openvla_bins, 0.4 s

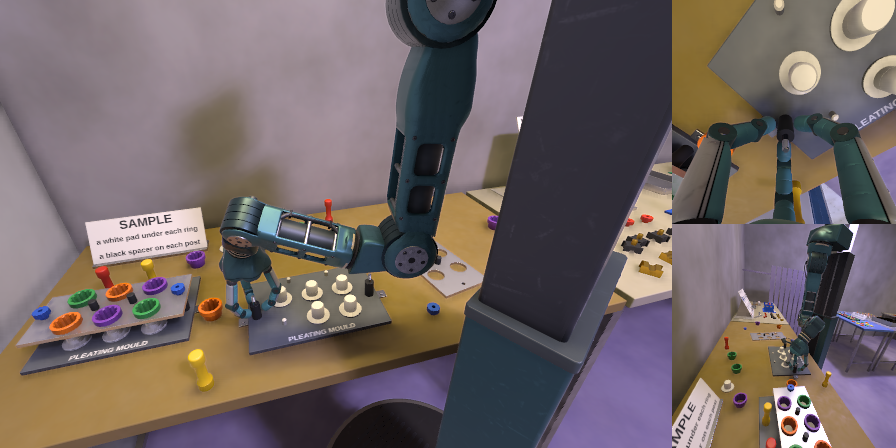R -172 169 666, 3 87 49, 52 41 -75, 26, tips 0 -20 152, 19 11 152, -19 11 152. Base. Camera 511, -3 -87 -49

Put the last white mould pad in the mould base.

119 109 138 128 128 128 84 128 124 129 131 129 128 124 130 129 128 128 128
